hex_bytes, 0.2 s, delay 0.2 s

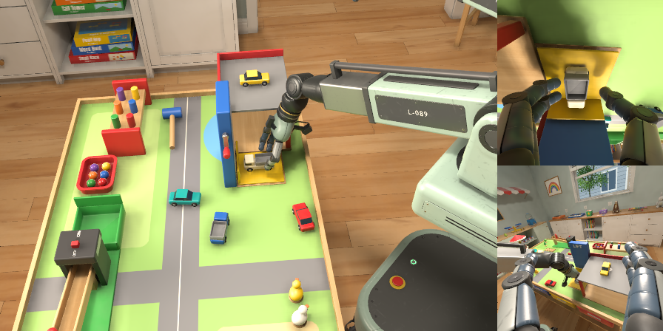R 201 636 1241, -85 13 -52, -50 13 86, 126, tips 0 -75 146, 12 74 147, -12 74 147. L 6 1007 1021, -37 93 -4, 6 -2 -100, 57, tips 0 38 145, 12 -36 146, -12 -36 147. Camera 1681, -3 71 70, 100 4 0

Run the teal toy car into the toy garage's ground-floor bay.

7E98DD64872382281D00080080080080080080080080080072B8BD62E8157ED7E48A9800800800800800800800800800
